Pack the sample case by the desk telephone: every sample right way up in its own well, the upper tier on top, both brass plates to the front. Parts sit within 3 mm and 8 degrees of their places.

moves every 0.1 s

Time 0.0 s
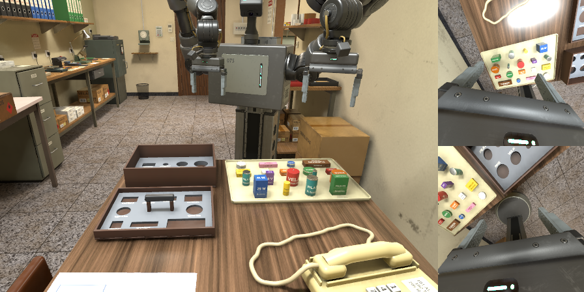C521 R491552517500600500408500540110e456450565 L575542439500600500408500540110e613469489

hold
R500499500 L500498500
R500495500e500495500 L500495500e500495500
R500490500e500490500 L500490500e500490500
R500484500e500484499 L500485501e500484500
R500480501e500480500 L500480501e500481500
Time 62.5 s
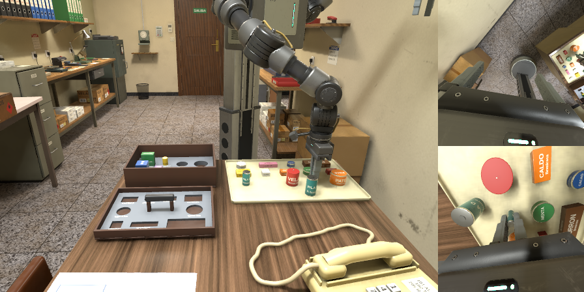C521 R584612467500600500495500600013e536508480 L705481566500600500421500439110e680408624

R499490500
R498478500
R490465500
R480459500
R466461501
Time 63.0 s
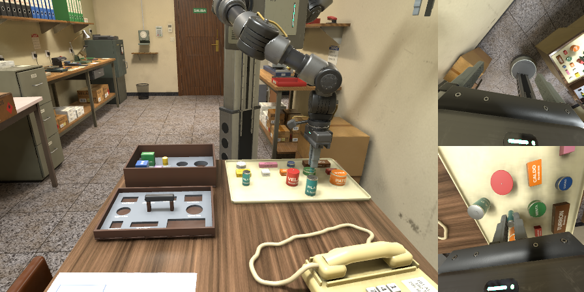C521 R582602467500600499495501600013e528500475 L705481566500600500421500439110e680408624

R456469502
R449479502
R445486502
R444492502
R444496502
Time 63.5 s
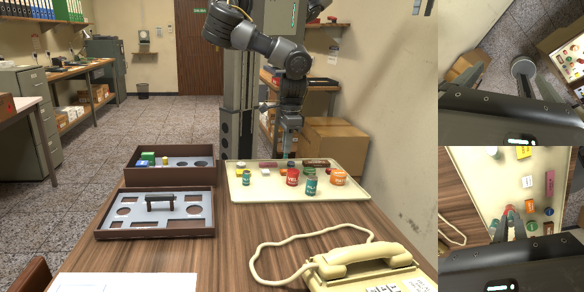C521 R555589468500600499495501600013e501493470 L705481566500600500421500439110e680408624

R444499502
R444500502
R444500503
R444501502
R443501502
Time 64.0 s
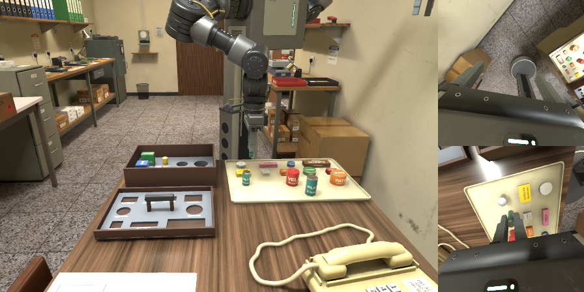C521 R526589469500600500495500600013e474489475 L705481566500600500421500439110e680408624

R445501502
R444501502
R444500502
R444500503
R445500502
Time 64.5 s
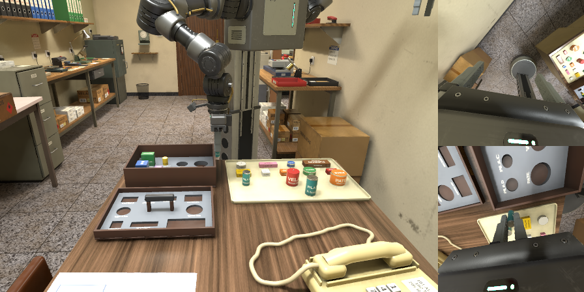C521 R498589470500600500494500600013e452483487 L705481566500600500421500439110e680408624

R444501502
R444501502
R445501502
R449500502
R460500501
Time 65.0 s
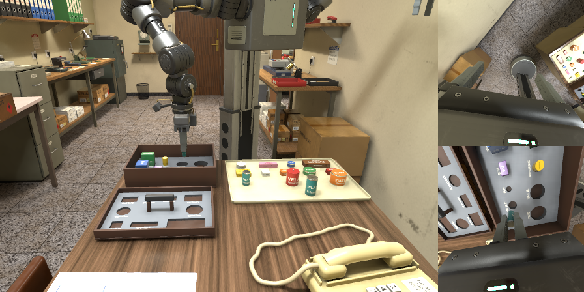C521 R472590471500600500494500600013e437476499 L705481566500600500421500439110e680408624

R473500501
R485500500
R492500501
R497500500
R499500500
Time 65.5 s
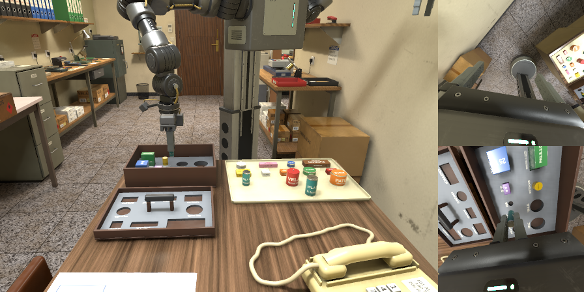C521 R462590472500600500495500600013e434474502 L705481566500600500421500439110e680408624

hold
hold
R500508500
R500517500
R500527500
R500531500
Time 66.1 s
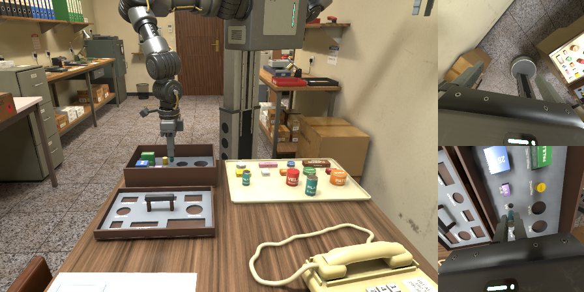C521 R461596472500600500495500600013e437477500 L705481566500600500421500439110e680408624

R500526500
R500518500
R500510501
R500506501
hold
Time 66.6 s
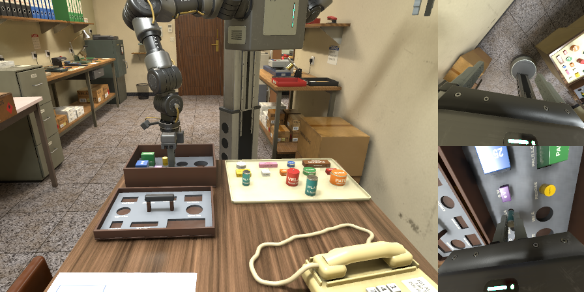C521 R461605472500600500495500600013e440482496 L705481566500600500421500439110e680408624

hold
hold
R500501500
R500503500
R500505501
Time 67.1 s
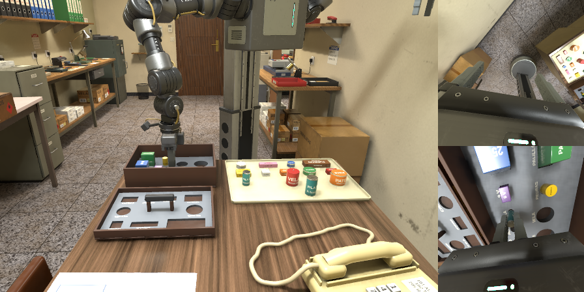C521 R462607472500600500495500600013e441483496 L705481566500600500421500439110e680408624

R500506500
R500506500e505502495
R500506500
R501505500
R500506500
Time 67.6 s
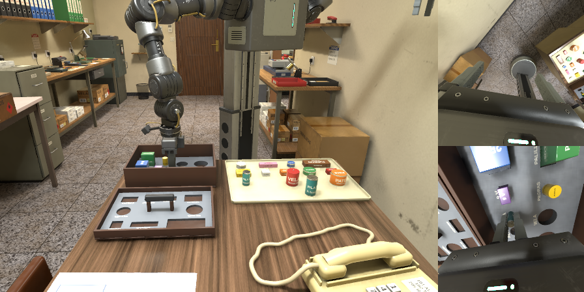C521 R462610472500600500495500600013e443485494 L705481566500600500421500439110e680408624

R500505500
hold
hold
R500500500500500500511
hold
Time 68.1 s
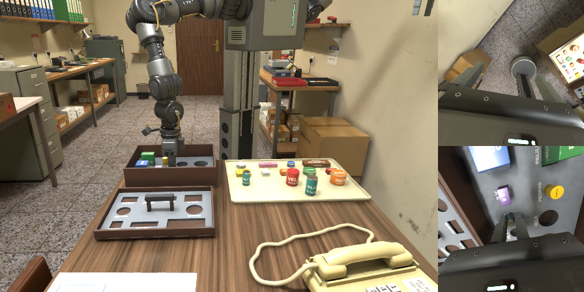C521 R462611472500600500495500600024e444485494 L705481566500600500421500439110e680408624

hold
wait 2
R500494501
R501484501
R510473499
R524467498
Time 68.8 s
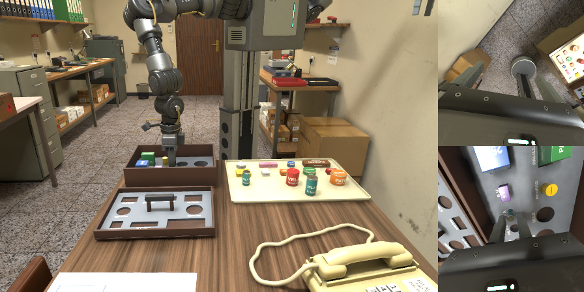C521 R463605472500600500495500600024e441482496 L705481566500600500421500439110e680408624

R538470498
R548479498500500500534
R554488497
R557494496
R557499496
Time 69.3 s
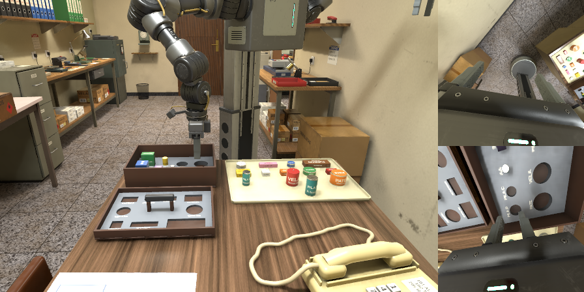C521 R484595470500600499495501600032e447483490 L705481566500600500421500439110e680408624

R556501498
R556502498
R555502498e544512477
R555503497
R557503497
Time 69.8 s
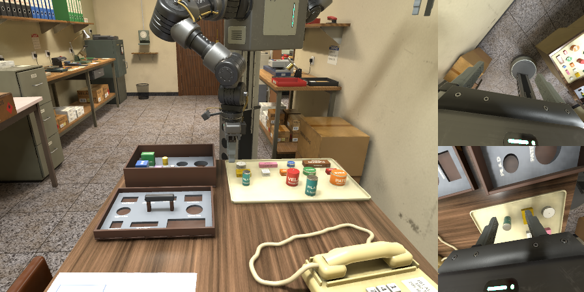C521 R515596469500600500495500600058e467489478 L705481566500600500421500439110e680408624

R556504497
R556504497
R555503497
R556503498
R555503497
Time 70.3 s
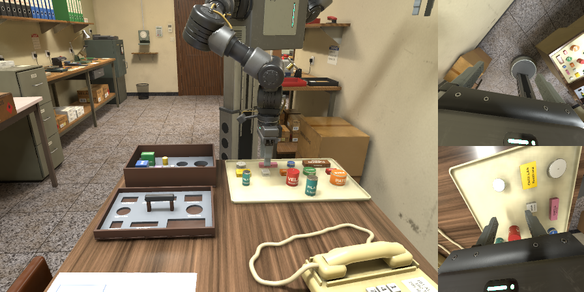C521 R541598467500600500495500600058e493496472 L705481566500600500421500439110e680408624

R554503497
R545502498
R532502499
R519501499
R510500499
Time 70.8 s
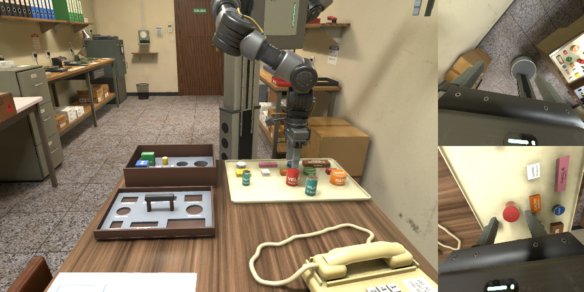C521 R564599466500600500495500600058e512499472 L706481566500600500421500439110e680408624

R505500500
hold
hold
R500501500
R499507500
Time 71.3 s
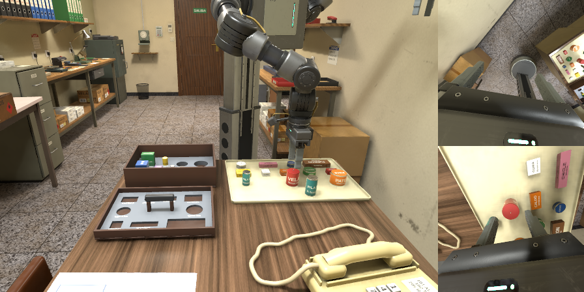C521 R565599466500600500495500600058e514499472 L705481566500600500421500439110e680408624

R499515500
R499522500
R500524500
R500521500
R500514500
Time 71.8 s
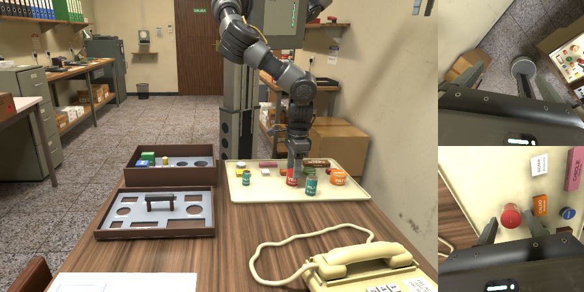C521 R565609466500600500495500600058e516505474 L705481566500600500421500439110e680408624

R500509500
R500505500
hold
hold
R500500500500500500475
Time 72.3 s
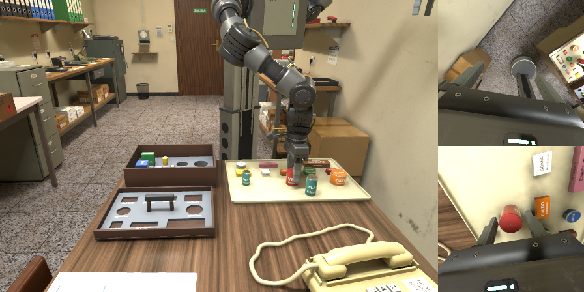C521 R565612466500600500495500600058e517506475 L705481566500600500421500439110e680408624

hold
hold
hold
hold
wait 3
R498489501
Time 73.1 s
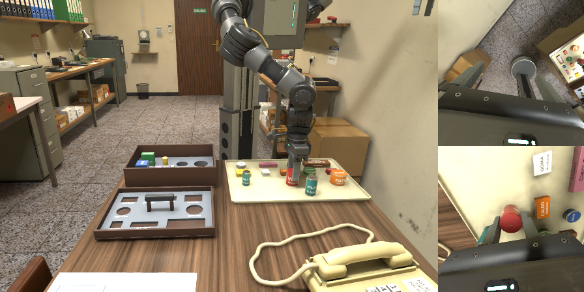C521 R565612466500600500495500600041e517506475 L705481566500600500421500439110e680408624

R493477502e488483492
R479469505
R463469510
R451471513
R446476514
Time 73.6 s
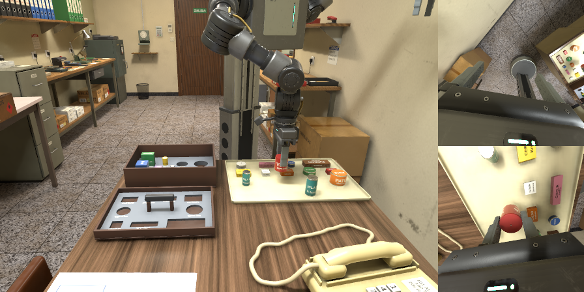C521 R552598469500600499495501600041e501497471 L705481566500600500421500439110e680408624

R444481515
R445484515
R444487515
R443491516
R443495516
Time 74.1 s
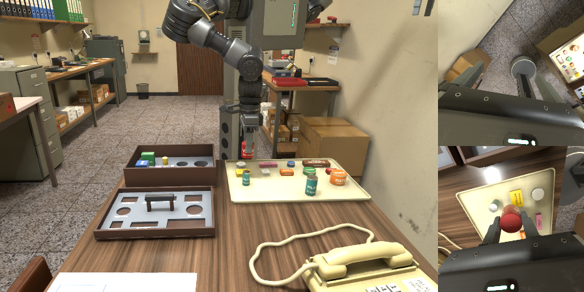C521 R524591477500600499495501600041e472489477 L705481566500600500421500439110e680408624

R441497516
R442499515
R442500515
R442500515
R443499515
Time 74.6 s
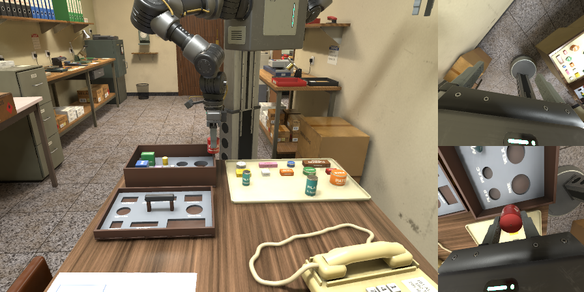C521 R494590485500600500495500600041e446482491 L705481566500600500421500439110e680408624

R443499516
R445499515
R455500512
R469500508
R483500504
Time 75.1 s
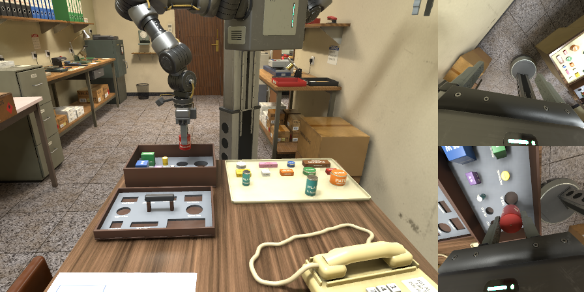C521 R470590492500600500494500600041e432473505 L705481566500600500421500439110e680408624

R491499502
R496499501
hold
hold
R500508500
